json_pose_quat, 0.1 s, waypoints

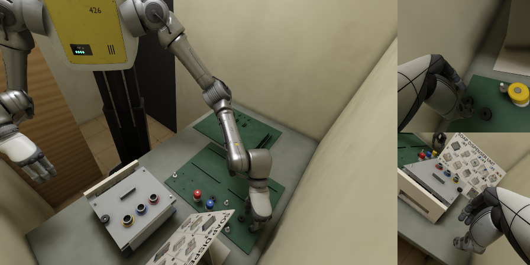R 466 -162 214, 6 6 -100, 73 68 9, 33, tips 15 26 135, 25 75 135, 6 76 135, -11 76 131. L 683 511 77, -1 -2 -100, -100 0 1, 20, tips 14 -26 134, 16 -76 136, 7 -47 80, -11 -44 71. Base. Camera 916 234 752, -72 18 -67, 19 98 6
{"right": {"position": [0.466, -0.162, 0.214], "rotation": [0.018, 0.399, 0.916, 0.041], "gripper": 0.033, "thumb": [0.015, 0.026, 0.135], "index": [0.025, 0.075, 0.135], "middle": [0.006, 0.076, 0.135], "ring": [-0.011, 0.076, 0.131]}, "left": {"position": [0.683, 0.511, 0.077], "rotation": [0.010, 0.705, -0.709, 0.001], "gripper": 0.020, "thumb": [0.014, -0.026, 0.134], "index": [0.016, -0.076, 0.136], "middle": [0.007, -0.047, 0.080], "ring": [-0.011, -0.044, 0.071]}, "base": [0.000, 0.000, 0.000]}

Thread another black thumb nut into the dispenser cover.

{"right": {"position": [0.466, -0.163, 0.214], "rotation": [0.017, 0.399, 0.916, 0.042], "middle": [0.006, 0.075, 0.135]}, "left": {"position": [0.698, 0.534, 0.054], "rotation": [-0.001, 0.704, -0.710, 0.001], "gripper": 0.019, "thumb": [0.015, -0.025, 0.134]}, "base": [0.000, 0.001, 0.000]}
